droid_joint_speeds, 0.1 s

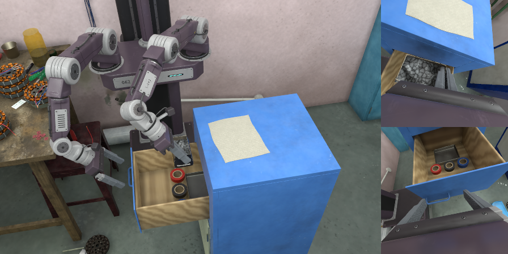R joints 22 72 80 46 56 -148, 462 -182 119, 0 65 -76, 100 0 0, 110. L joints -31 68 47 -37 77 137, 561 69 258, 19 56 -80, 97 -1 23, 3. Torso joints 554. Camera 1362 4 1207, -71 8 -70, 16 99 -5

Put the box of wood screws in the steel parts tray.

[-0.02, -0.10, 0.05, -0.02, 0.03, 0.05, 0.00, 0.00, -0.09, 0.01, 0.01, 0.06, -0.05, 1.00, -0.075]
